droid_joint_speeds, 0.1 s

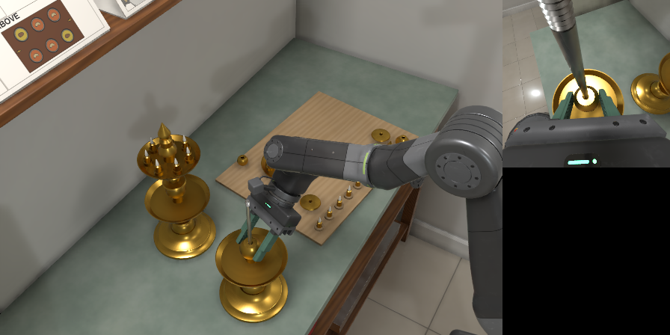R joints 17 35 76 44 64 -93, 609 -75 979, 34 54 -77, 84 -54 0, 47. Torso joints 411. Base. Camera 346 550 1912, 26 -65 -72, -94 -34 -4

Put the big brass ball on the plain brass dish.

[0.00, 0.00, 0.00, 0.00, 0.00, 0.00, 0.45, 0.000, 0.000, 0.000, 0.00]
